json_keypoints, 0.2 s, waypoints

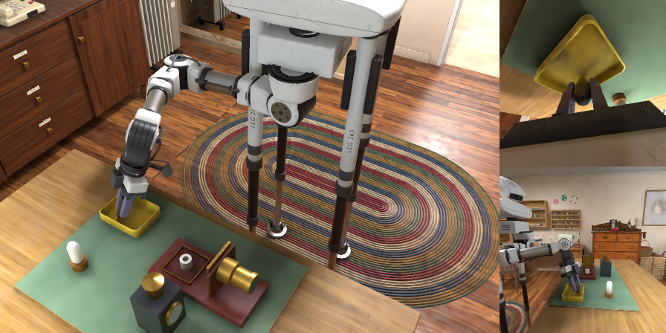R 623 -309 55, 30 -24 -92, 62 78 -1, 26. Base. Camera 1250 323 946, -68 -30 -67, -40 92 0
{"arm": {"points": [587.4, -280.3, 165.6, 608.7, -327.3, 54.8, 637.4, -291.0, 54.6]}, "base": [0.0, 0.0, 0.000]}

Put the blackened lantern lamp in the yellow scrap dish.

{"arm": {"points": [571.9, -267.2, 148.4, 592.6, -311.7, 36.8, 619.1, -277.9, 36.5]}, "base": [0.3, 0.1, 0.001]}
